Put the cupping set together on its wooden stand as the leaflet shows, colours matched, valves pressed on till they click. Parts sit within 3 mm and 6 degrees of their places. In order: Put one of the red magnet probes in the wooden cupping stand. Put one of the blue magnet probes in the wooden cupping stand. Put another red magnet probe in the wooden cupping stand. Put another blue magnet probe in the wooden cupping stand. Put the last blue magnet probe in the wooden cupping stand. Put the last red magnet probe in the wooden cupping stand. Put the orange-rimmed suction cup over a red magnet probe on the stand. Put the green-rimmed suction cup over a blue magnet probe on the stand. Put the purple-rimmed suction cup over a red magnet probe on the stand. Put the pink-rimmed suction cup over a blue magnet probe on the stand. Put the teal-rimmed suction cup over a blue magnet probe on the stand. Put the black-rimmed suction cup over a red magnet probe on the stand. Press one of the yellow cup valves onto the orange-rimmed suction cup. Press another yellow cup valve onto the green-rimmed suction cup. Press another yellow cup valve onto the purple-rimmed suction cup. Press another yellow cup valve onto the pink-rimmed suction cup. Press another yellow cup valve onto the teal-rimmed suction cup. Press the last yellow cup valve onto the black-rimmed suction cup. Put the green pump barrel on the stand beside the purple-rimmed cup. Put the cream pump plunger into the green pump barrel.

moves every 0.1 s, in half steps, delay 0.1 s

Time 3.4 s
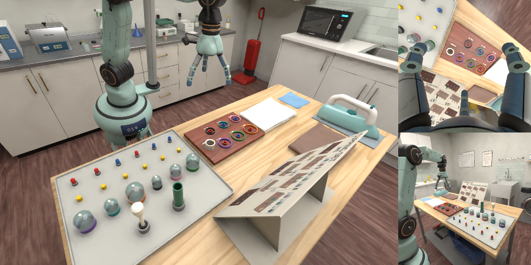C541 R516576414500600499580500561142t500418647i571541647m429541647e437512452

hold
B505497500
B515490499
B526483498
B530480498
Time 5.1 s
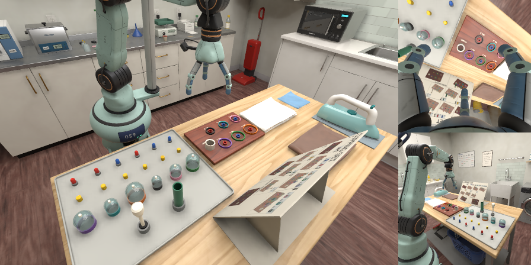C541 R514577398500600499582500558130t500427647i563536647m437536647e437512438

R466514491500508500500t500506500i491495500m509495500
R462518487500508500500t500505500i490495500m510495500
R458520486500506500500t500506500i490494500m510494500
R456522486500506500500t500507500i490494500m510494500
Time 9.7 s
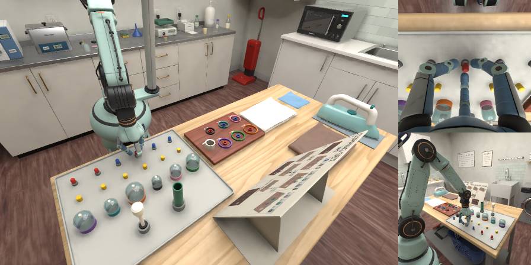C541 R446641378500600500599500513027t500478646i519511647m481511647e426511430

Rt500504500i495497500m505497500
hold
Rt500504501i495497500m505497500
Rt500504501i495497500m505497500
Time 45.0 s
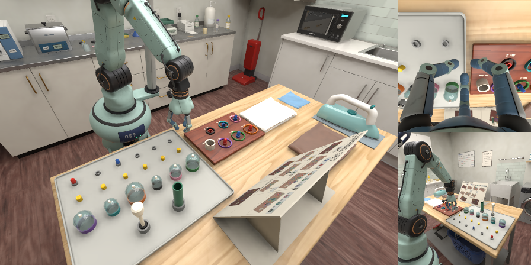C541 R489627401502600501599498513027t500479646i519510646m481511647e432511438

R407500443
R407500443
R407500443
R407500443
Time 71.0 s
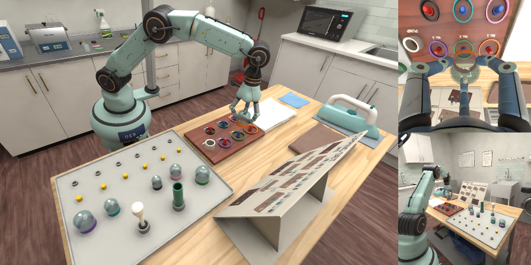C541 R558616410499600500599501512051t500468646i529516646m469516646e474537433

R569534555
R548540537
R525536519
R509520507
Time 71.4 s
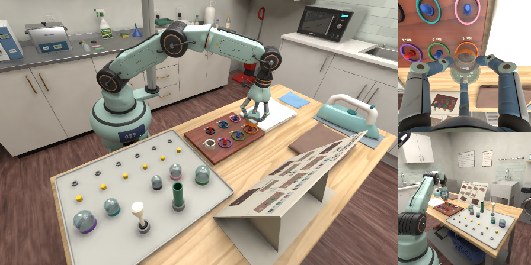C541 R571623420499600500599501512051t500468646i529516646m469516646e486550437

R502506502
R500502500
hold
R500502498
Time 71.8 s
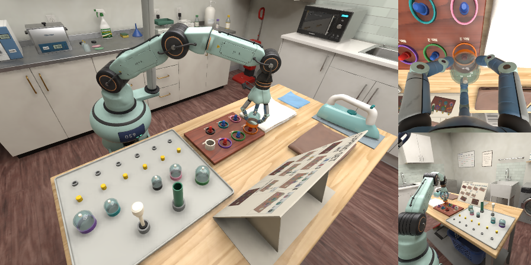C541 R572625421500600500599500512051t500468646i529516646m469516646e487552438

R498512500
R498526500
R498530500i479487491m522487491
R500530500
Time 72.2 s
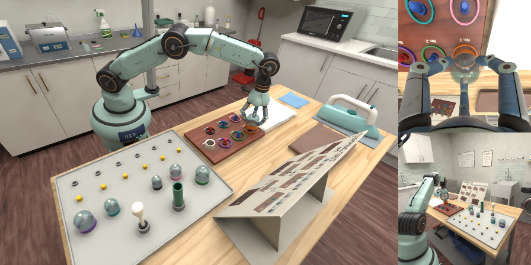C541 R571628420500600500599500512051t500468646i529516646m469516646e487552438

R500524500
R500516500
R500512500
R500512500
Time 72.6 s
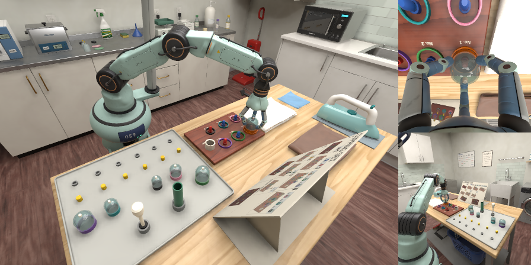C541 R571633421500600500599500512051t500468646i530516646m470516646e488553437

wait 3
Rt500508498i489494497m511493497
Rt500501500i499500500m501500500
Rt500498500i502501500m498501500
Rt500496500i503502500m497502500
Rt500491500i507504500m493504500
Rt500491500i507505500m493504500
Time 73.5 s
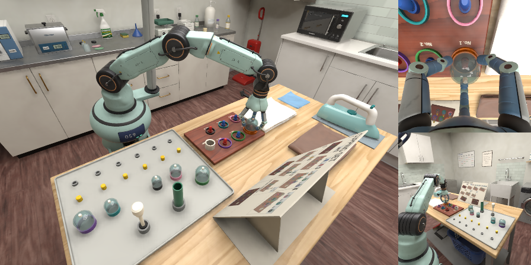C541 R571634420500600500599500512056t500465646i532517646m467518646e488553437

Rt500494500i504504500m496503500
Rm499501500
R500490500
R500470500
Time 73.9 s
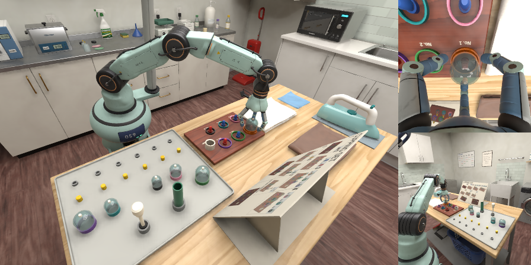C541 R571634420500600500599500512070t500457646i537521646m462521646e488553437

R493446495t500502500i497498500m503499500
R482428487t500508499i490494498m510495498
R461434469t500503500i496498500m504498500
R438456451500498500500t500510499i488493498m512493498
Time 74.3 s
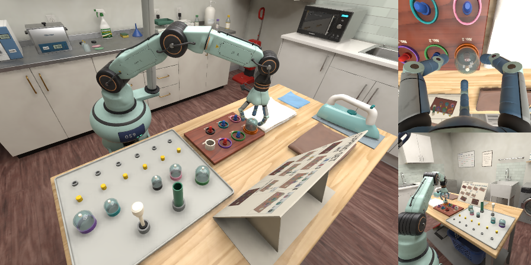C541 R570624419500600500599500512064t500459646i534520646m465520646e485549437

R422480437t500497501i504503501m496502501
R415492432
R417498433
R417498431
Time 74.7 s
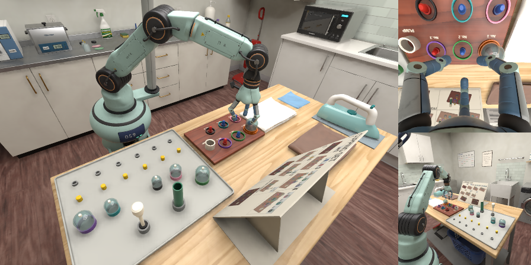C541 R554618407501600500599499513059t500461646i532519646m468518646e473536432

R417500431
R415500432
R417500431
R417500433
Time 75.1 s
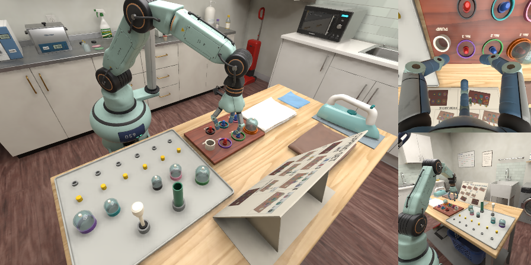C541 R535618392501600500599499513065t500459647i535521646m465520646e461527428

R417502433
R417504433
R420510435500500500500
R424520436
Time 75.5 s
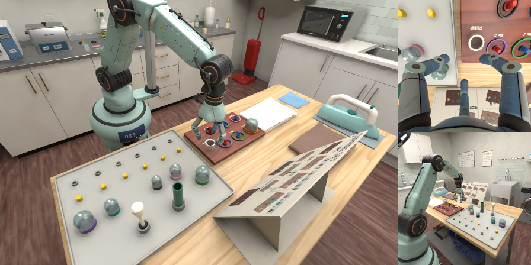C541 R517618377501600500599499513065t500459647i535521646m465520646e451523424

R438528449
R461532469
R484526486
R495512495
